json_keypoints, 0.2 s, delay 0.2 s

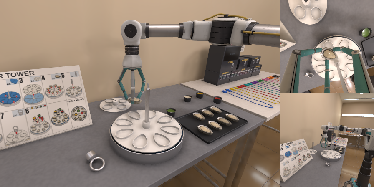R 663 -26 958, -1 0 -100, -94 -34 1, 44, tips 0 -28 199, 25 14 199, -25 14 199. Base. Camera 185 405 1253, 65 -65 -38, -70 -71 1
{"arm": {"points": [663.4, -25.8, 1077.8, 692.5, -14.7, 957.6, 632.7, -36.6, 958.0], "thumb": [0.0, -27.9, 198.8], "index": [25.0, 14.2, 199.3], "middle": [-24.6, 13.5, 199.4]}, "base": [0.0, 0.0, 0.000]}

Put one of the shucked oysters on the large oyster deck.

{"arm": {"points": [652.7, 50.5, 1046.5, 674.1, 61.6, 926.4, 630.7, 39.0, 926.6], "thumb": [0.0, -23.3, 197.9], "index": [15.0, 10.2, 197.3], "middle": [-14.6, 9.5, 197.4]}, "base": [-0.1, -0.1, 0.000]}
